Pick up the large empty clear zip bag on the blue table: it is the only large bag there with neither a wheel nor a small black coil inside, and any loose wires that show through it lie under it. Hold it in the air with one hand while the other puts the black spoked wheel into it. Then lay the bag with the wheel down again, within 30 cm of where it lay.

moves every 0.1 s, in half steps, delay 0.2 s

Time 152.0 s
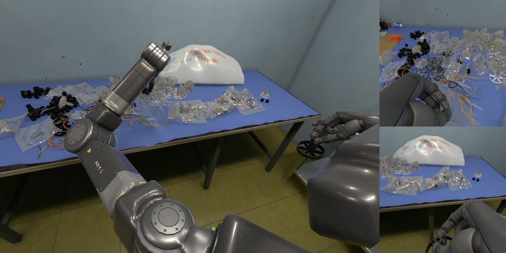C541 R599579337446583510518500598002t515535624i516560625m506545563r485627612l478541551e670576255 L465595412519593533594493465000t519453621i521443622m504449622r491469573l479462554e440591334

hold
hold
hold
hold
hold
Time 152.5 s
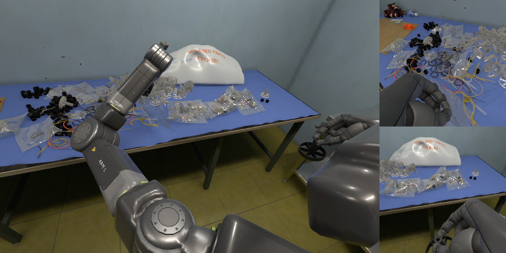C541 R600579336444582511520500598002t515535624i516560625m506545563r485627612l478541551e671577254 L464596413518592535597490476000t519453621i521443622m504450622r491469573l479462554e441592335

L506498501500504500500
L511502506498510502500
L518506514495520505500
L521510519491528507500
L523516521489532508500
L521522519489530508500e509496509
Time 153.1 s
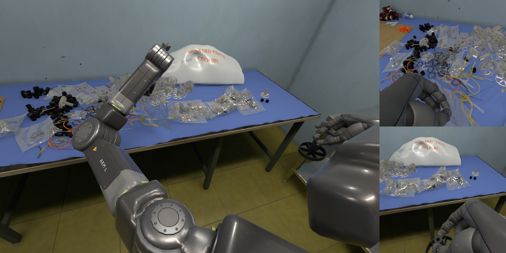C541 R600579336444582511520500598002t515535624i516560625m506545563r485627612l478541551e671577254 L466598415519593530594492467000t519453621i521443622m504450622r491469573l479462554e443592337

L510534511491520507500
L496544501491512507500
L482554490491506505500
L475558483493502505500
L467556479493500505500
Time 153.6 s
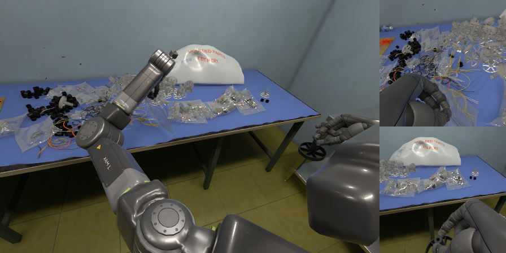C541 R600579336444582511520500598002t515535624i516560625m506545563r485627612l478541551e671577254 L468607418517597518587493451000t519452621i521442622m504450622r491469573l479462554e442593336

R501498496 L462550473493500505500
L455546470492500503500
L455546468494500503500
L455546468494500503500
L459548468492500503500
